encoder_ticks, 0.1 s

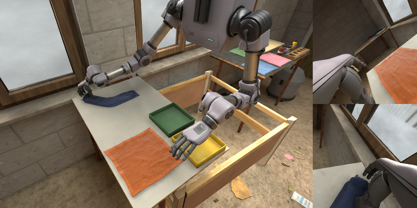R joints 29 17 49 -17 -57 60, 581 -519 30, 0 0 -100, 53 -85 0, 61, tips 15 9 125, 24 85 125, 5 84 125, -14 84 121, -36 85 110. L joints -12 11 126 12 -58 0, 459 284 158, 31 -5 -95, -94 12 -31, 96, tips 15 12 123, 26 -105 124, 5 -106 125, -16 -106 122, -40 -102 103. Torso joints 469. Base. Camera 827 564 759, -49 -61 -63, -78 63 0
2378,2236,2607,1850,1400,2728,61,15,9,125,24,85,125,5,84,125,-14,84,121,-36,85,110,1914,2174,3481,2189,1385,2048,96,15,12,123,26,-105,124,5,-106,125,-16,-106,122,-40,-102,103,469,0,0,2048

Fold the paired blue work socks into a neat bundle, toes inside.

2378,2238,2618,1854,1391,2722,61,15,9,125,24,85,125,5,84,125,-14,84,122,-36,84,109,1915,2173,3481,2189,1385,2048,96,15,12,123,26,-105,124,5,-106,125,-16,-106,122,-40,-102,103,469,0,0,2048
